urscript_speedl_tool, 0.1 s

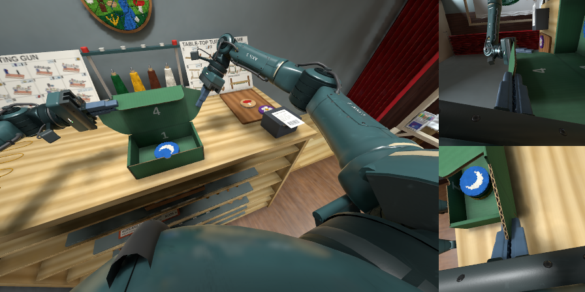R -79 283 512, -52 81 -25, -38 4 92, 2. L -306 219 383, 92 -1 38, -10 96 27, 2. Base. Camera 429, 0 71 70, 100 0 0

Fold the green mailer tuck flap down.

speedl(in_tool([0.000, 0.000, 0.000, 0.00, 0.00, 0.00]), a=5) # right
rq_move(247) # right
speedl(in_tool([-0.003, 0.059, -0.003, 0.04, -0.01, 1.30]), a=5) # left
rq_move(247) # left
set_base([0.000, 0.000, 0.00])
